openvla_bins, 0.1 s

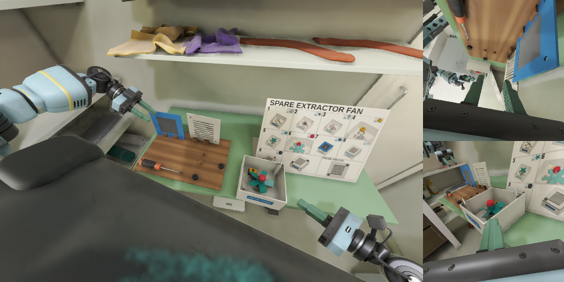R 286 199 444, -58 -40 71, 80 -44 40, 0. L -253 -105 581, 77 57 30, 27 -71 64, 37. Base. Camera 1419, 0 -67 -74

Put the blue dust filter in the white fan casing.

128 128 128 128 128 128 0 128 127 128 128 128 128 86 128 128 128
